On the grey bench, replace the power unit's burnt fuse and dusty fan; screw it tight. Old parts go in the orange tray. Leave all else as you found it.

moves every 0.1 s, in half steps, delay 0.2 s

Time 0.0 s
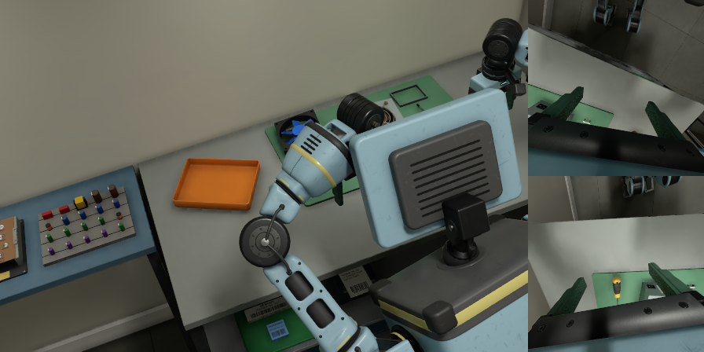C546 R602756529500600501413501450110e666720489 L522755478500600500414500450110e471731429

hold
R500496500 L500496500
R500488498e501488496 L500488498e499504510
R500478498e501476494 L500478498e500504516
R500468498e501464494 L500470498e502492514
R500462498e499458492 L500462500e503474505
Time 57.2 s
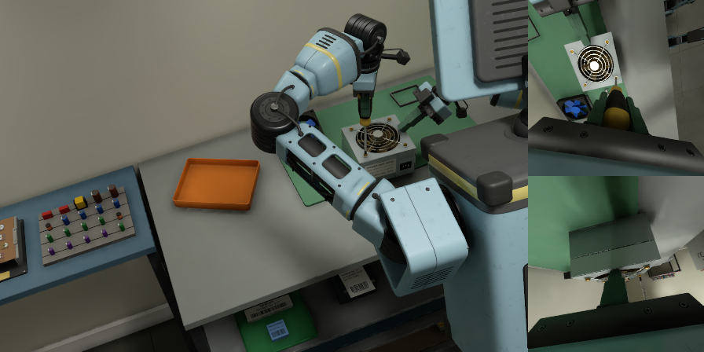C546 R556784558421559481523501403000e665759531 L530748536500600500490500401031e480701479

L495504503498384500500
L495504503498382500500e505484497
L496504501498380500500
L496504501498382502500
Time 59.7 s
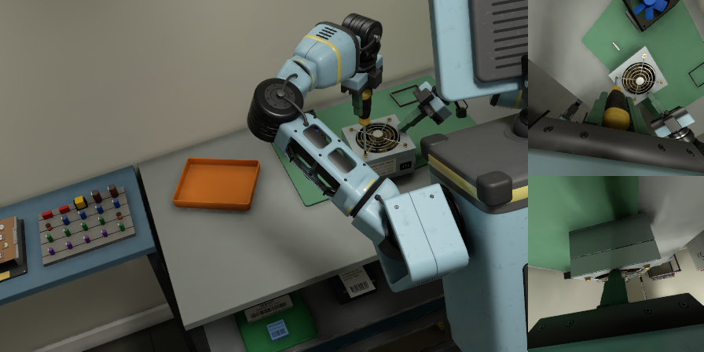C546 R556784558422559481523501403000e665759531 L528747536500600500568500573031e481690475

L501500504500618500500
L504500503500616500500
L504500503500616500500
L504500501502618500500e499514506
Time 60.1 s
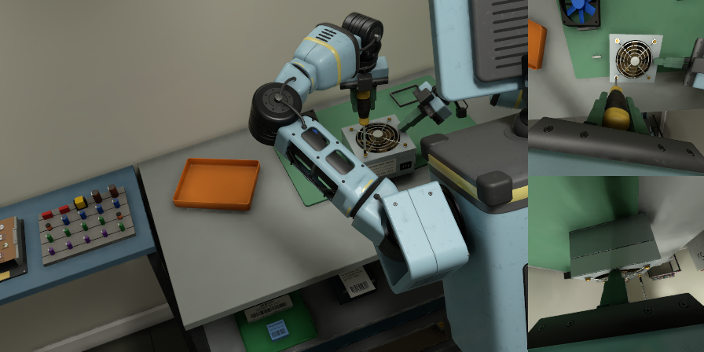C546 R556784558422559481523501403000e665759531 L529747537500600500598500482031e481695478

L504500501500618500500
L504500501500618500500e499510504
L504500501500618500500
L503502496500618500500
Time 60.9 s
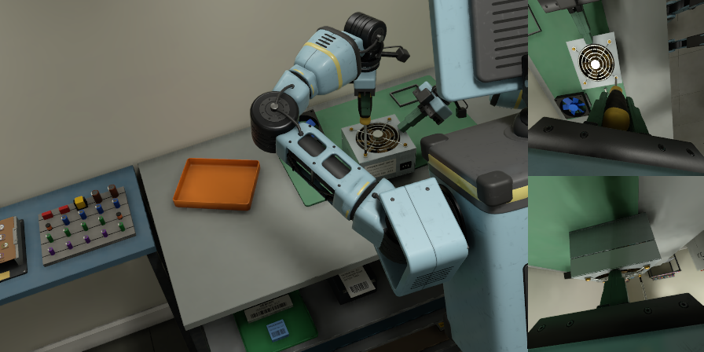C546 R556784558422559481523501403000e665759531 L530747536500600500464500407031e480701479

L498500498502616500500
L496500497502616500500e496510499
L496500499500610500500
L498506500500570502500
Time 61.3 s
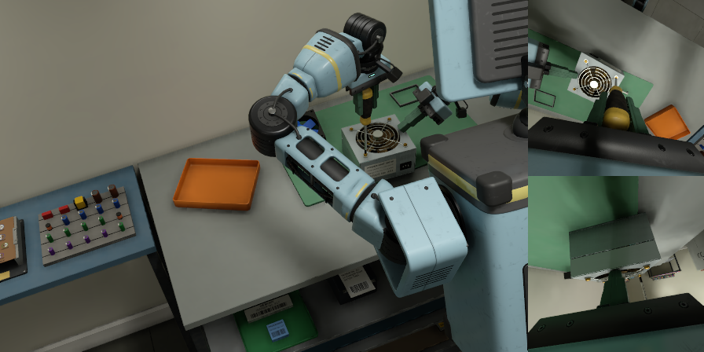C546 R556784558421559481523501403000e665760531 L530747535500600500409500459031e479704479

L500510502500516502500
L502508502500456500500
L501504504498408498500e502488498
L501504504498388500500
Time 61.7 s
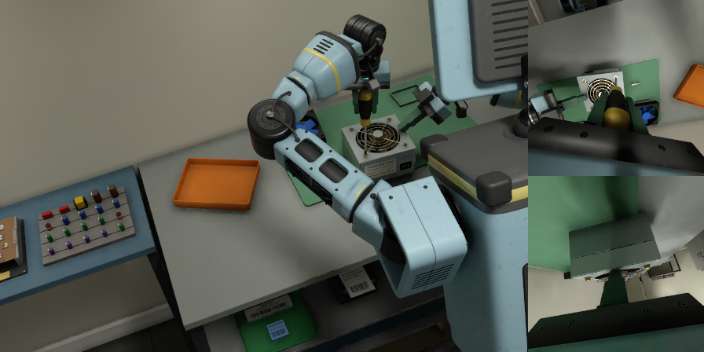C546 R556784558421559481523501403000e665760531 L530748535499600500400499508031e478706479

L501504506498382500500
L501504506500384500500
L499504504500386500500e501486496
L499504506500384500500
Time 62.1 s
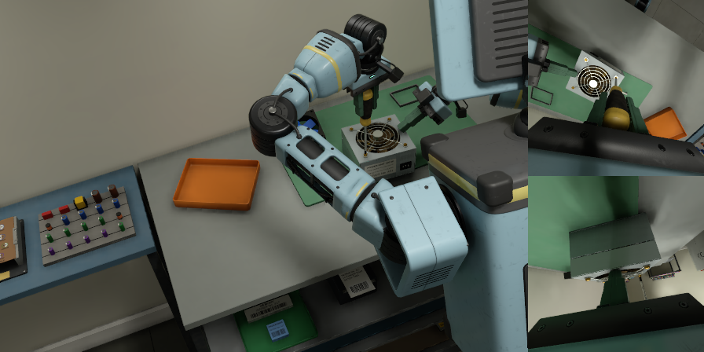C546 R556784558422559481523501403000e665759531 L530748536500600500423500437031e479703479

L497504506500384500500
L497504506500384500500
L495504505500384500500e502484498
L495504505500384500500
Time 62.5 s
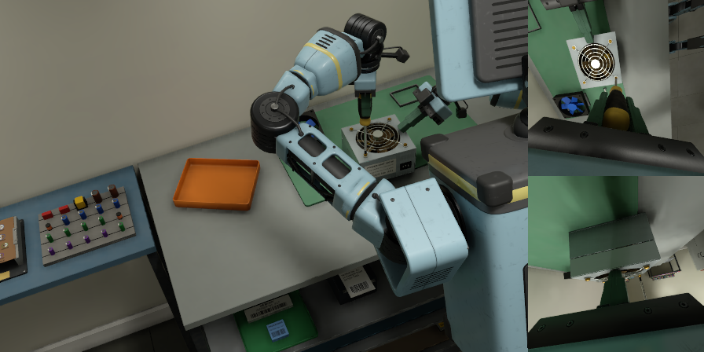C546 R556784558421559481523501403000e665759531 L530748536500600500498500400031e480701479

L495504503500384500500
L495504503498384500500e503482494
L494504501498384500500
L494504501498384502500
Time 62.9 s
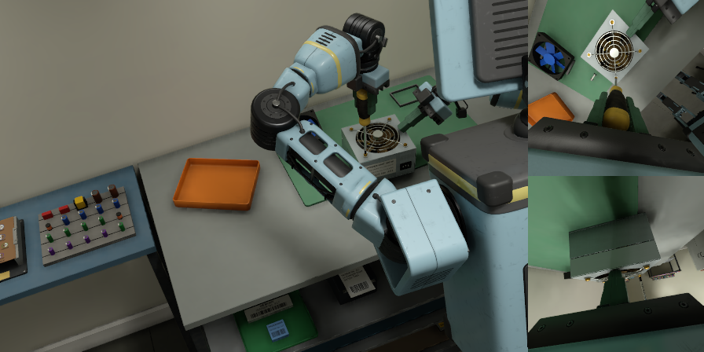C546 R556784558421559481523501403000e665759531 L530747537500600500575500434031e480698478

L496504499498384502500
L496504497498386502500
L496504497498384500500e503480492
L496504497498384500500
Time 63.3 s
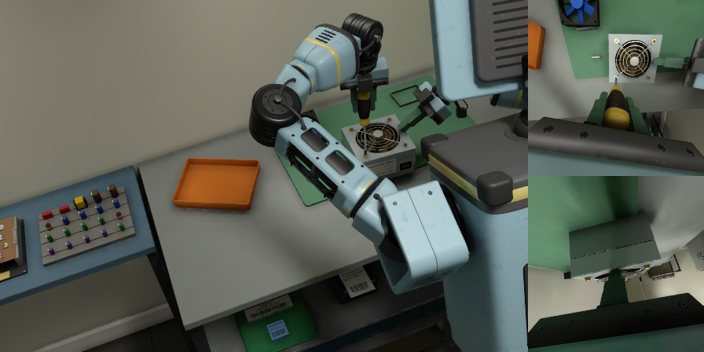C546 R556784558421559481523501403000e665759531 L529747537500600500597500526031e480694477

L499504496498386500500
L501504496498386502500
L501504496498384500500e509474493
L501504496498384500500
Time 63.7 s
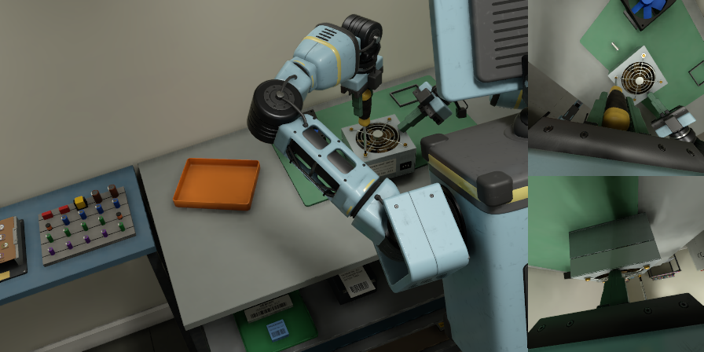C546 R556784558422559481523501403000e665759531 L528747536500600501553499585031e481690475

L502504498498392500500
L502504500498434500500
L500504500498476500500
hold
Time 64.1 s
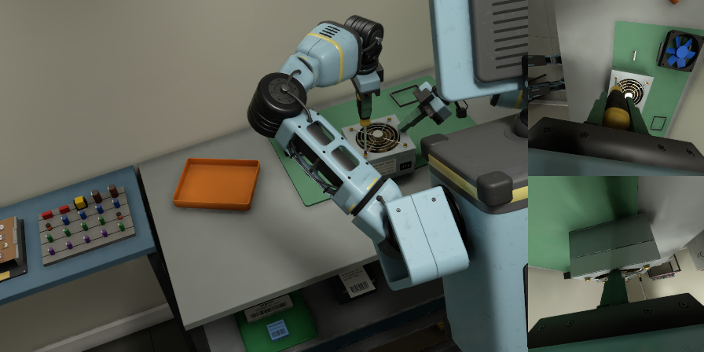C546 R556784558422559481523501403000e665759531 L529747535500600501471499596031e483685474

hold
L500500502
L500494502498508500500
L498494502498546500500
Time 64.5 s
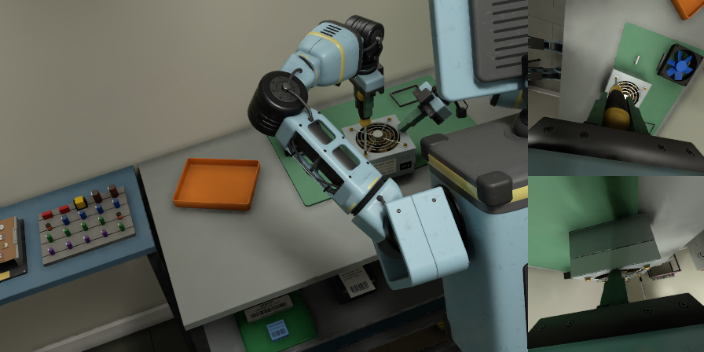C546 R556784558421559481523501403000e665759531 L529747535500600501460499592031e483685474

L497496504500588500500
L497500506500606500500
L497500506500608500500e495516505
L499500506500610500500
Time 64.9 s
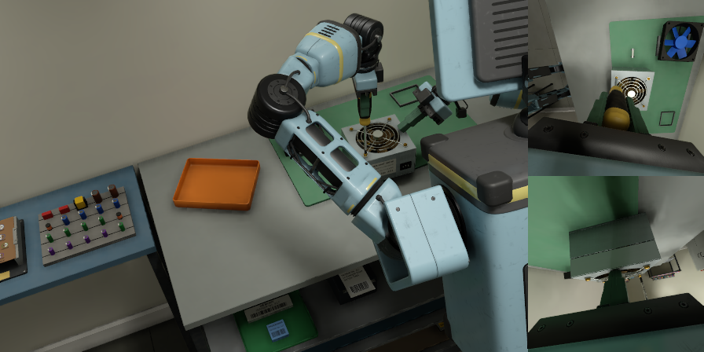C546 R556784558422559481523501403000e665759531 L528746536500600500504500600031e482687474

L501500506502610500500
L501500506502610500500
L501500504500610500500e497516506
L501500504500610500500
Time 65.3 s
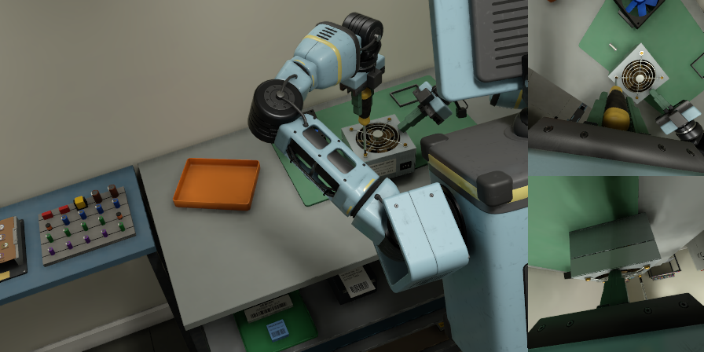C546 R556784558422559481523501403000e665759531 L528747536500600500576500565031e481691476

L503500505500608500500
L504500503500608500500e499514506
L504502503500608500500
L504500501500610500500
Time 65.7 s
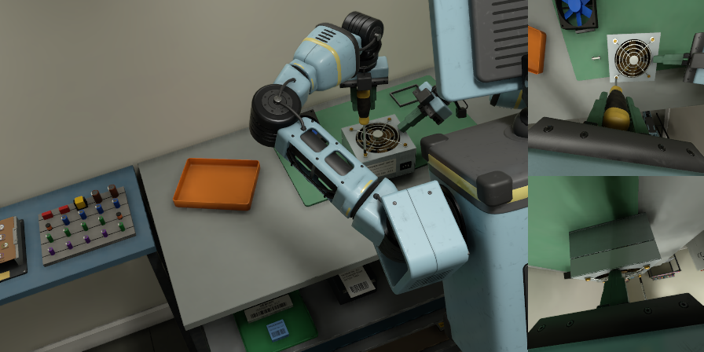C546 R556784558422559481523501403000e665759531 L529746537500600500599500489031e480695477

L502500500500610500500e499510504
L502500500500610500500
L502502500500602500500
L502506500500564500500
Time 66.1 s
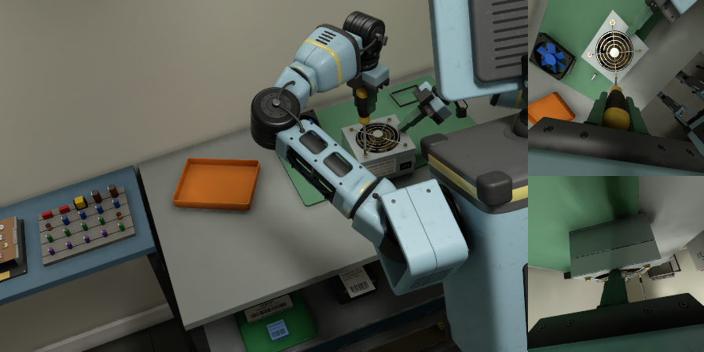C546 R556784558422559481523501403000e665759531 L530746537500600500559500419031e480698478

L500510502500516500500
L498508502500458500500
L495504503500412500500e499488496
L495504503500392500500
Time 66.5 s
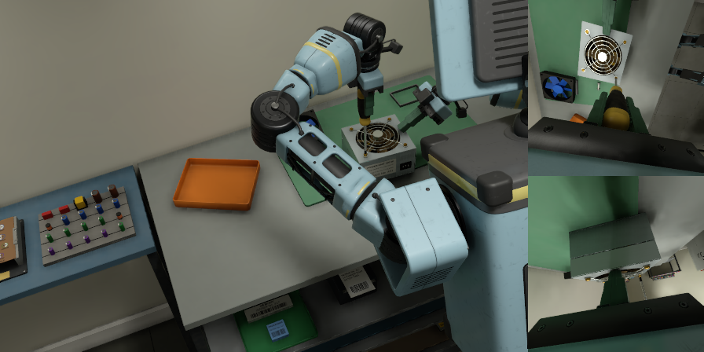C546 R556784558422559481523501403000e665759531 L530747537500600500537500407031e480700479

L495504503498390502500
L495504503498390502500e501482492
L494504501500390500500
L494504499500390500500
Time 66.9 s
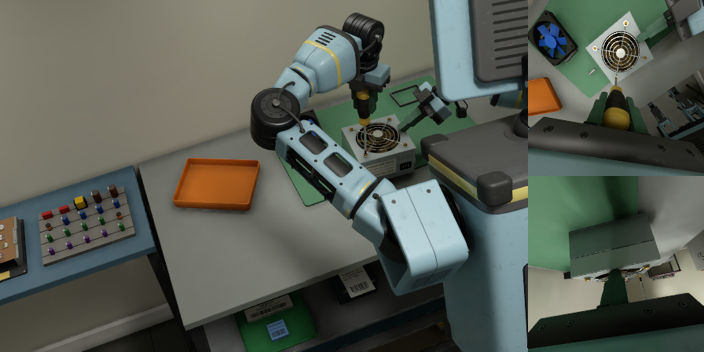C546 R556784558421559481523501403000e665759531 L529747537500600500589500454031e480698478

L496504499498390500500
L496504499498390500500e505480495
L496504497498390500500
L498504498498390500500
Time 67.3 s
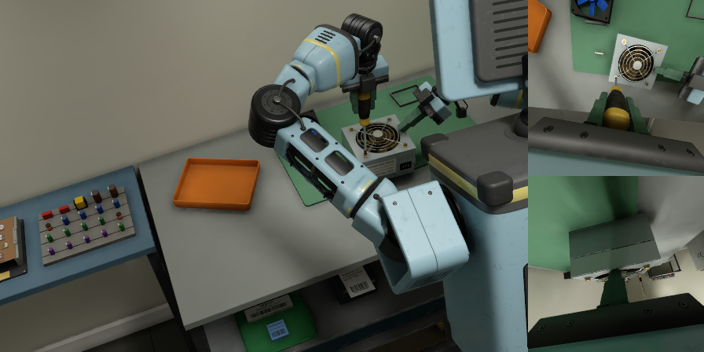C546 R556784558421559481523501403000e665759531 L528747537500600501590499543031e480693476

L498504498498390500500
L500504498498390500500
L501504496498392500500e509476495
L503504496498390500500
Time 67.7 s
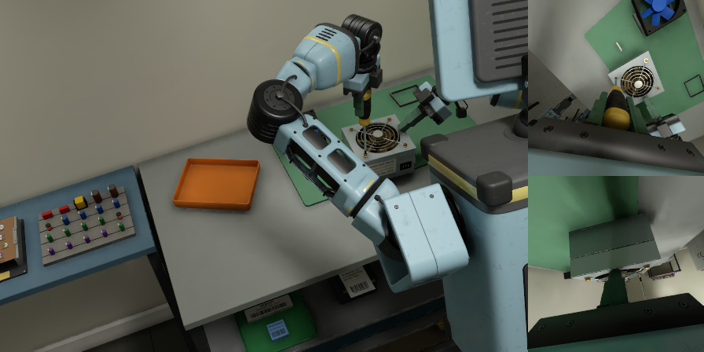C546 R556784558421559481523501403000e665759531 L528747536500600501539499592031e481691475

L503504496498396500500
L500504500498436500500
hold
L500504502
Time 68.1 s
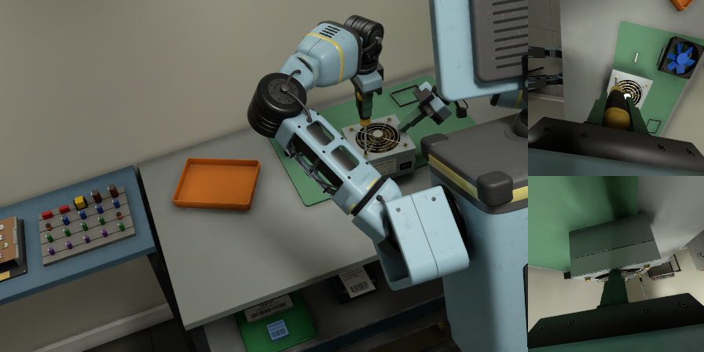C546 R556784558422559481523501403000e665759531 L529747535500600501462499593031e482686474

hold
L500502500
L500488500500508500500
L500476502500520500500
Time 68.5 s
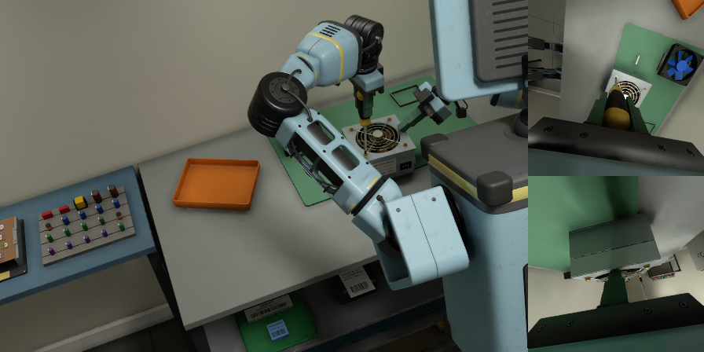C546 R556784558422559481523501403000e665759531 L529747535500600500461500592031e483686474

L503478510498542500500
L507492519500568500500
L510500526500590500500
L512500528500604500500e515514522
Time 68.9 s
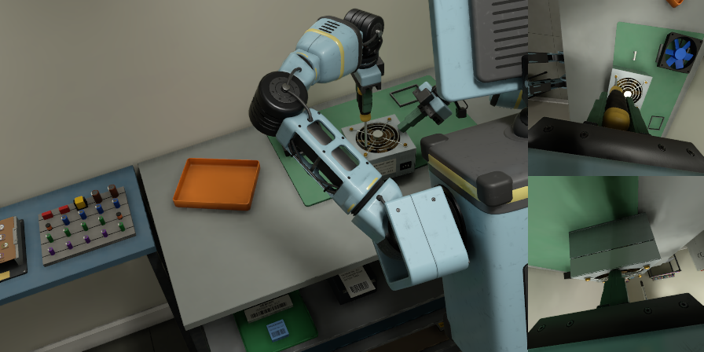C546 R556784558422559481523501403000e665759531 L529744536500600500483500599031e483685474

L514500530502610500500
L516500531502612500500
L516500529500610500500
L516500531500612500500
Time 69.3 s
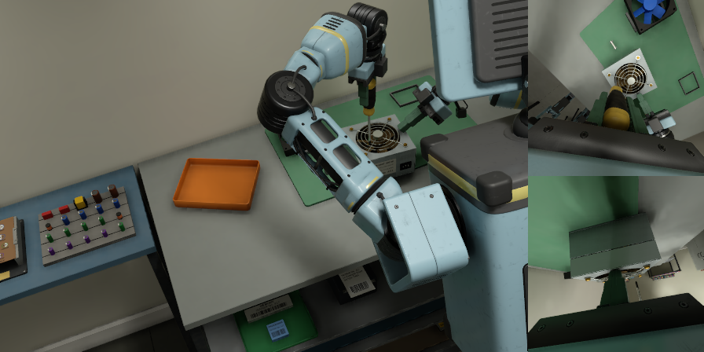C546 R556784558421559481523501403000e665759531 L532744542500600500557500582031e486689480

L516500529500612500500
L518500529502610500500e521514521
L518500527502610500500e522512519
L518500527500610500500e525512522
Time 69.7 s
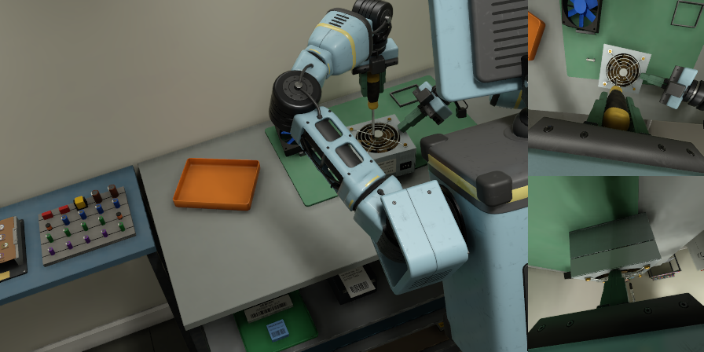C546 R556784558422559481523501403000e665759531 L536744548500600500599500512031e491694486

L519502525500612500500e525514522
L518498527500612500500e525508520
L517502525500612500500
L517498525502610500500
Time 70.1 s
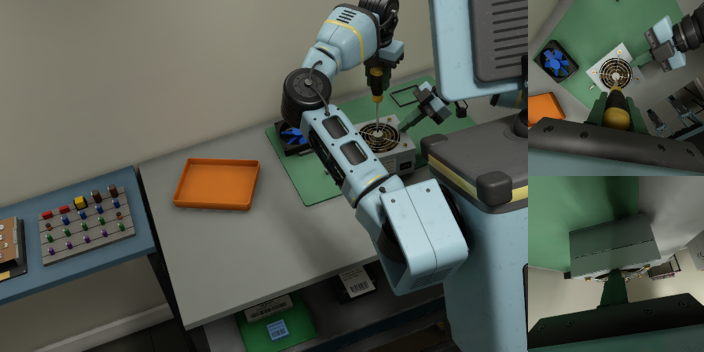C546 R556784558421559481523501403000e665759531 L540744554500600500575500434031e496697490

L515500524502610500500
L515502522500610500500
L515500522500612500500
L515500522500612500500
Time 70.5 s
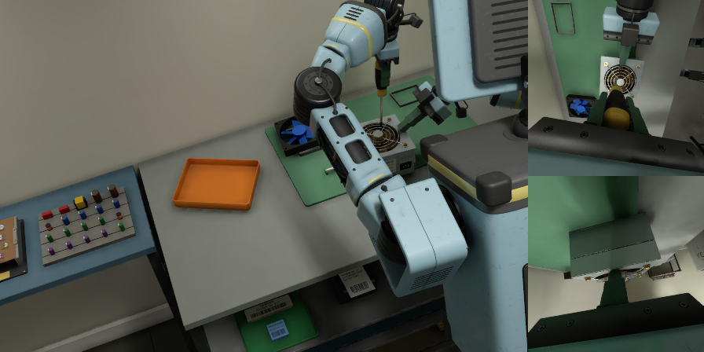C546 R556784558422559481523501403000e665760531 L543743559500600500503500400031e502700494

L515500522500608500500
L513500522500608500500
L511500522502606500500
L511502524502606500500
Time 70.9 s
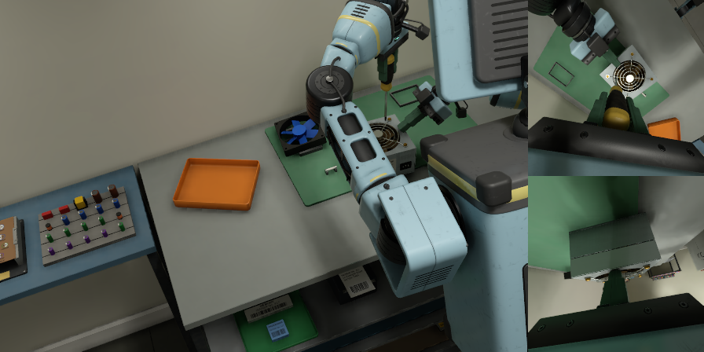C546 R556784558422559481523501403000e665760531 L547743564500600500422500438031e510702498

L509500521500592500500
L510500518500576500500
L505500511502548500500
L499500504500518500500
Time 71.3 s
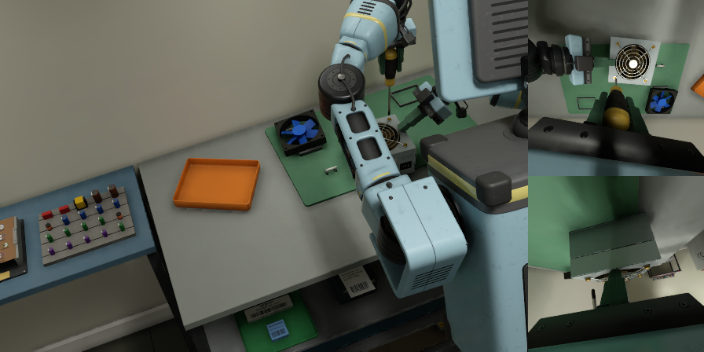C546 R556784558421559481523501403000e665760531 L549743568500600500400500503031e516704501

L500500502500504500500
hold
hold
hold
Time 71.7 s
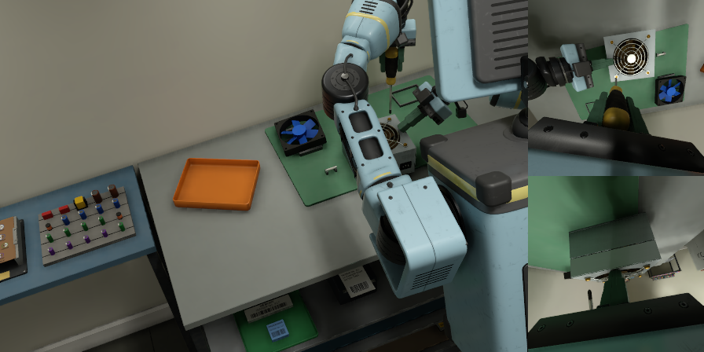C546 R556784558422559481523501403000e665760531 L550743569500600500401500511031e517704501

hold
hold
hold
L498500502
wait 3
L497512504
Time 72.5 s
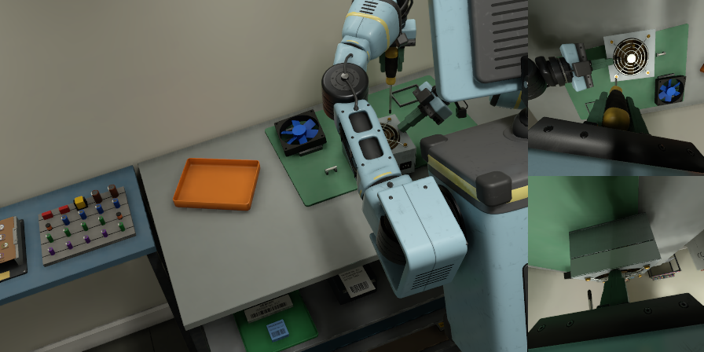C546 R556784558421559481523501403000e665760531 L549743569500600500401500511031e516704501

L495520503
L495522503
L498516502
L498514502e498498500
L500512502
